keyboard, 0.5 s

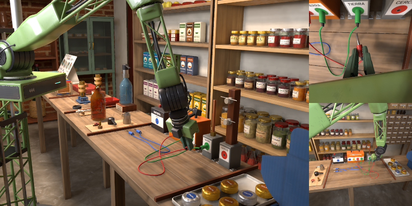R 134 436 1048, 28 91 31, 73 1 -69, 13. Base. Camera 501, 0 24 97, 100 0 0

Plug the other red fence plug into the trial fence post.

> d68 f14 s51 e14 x13
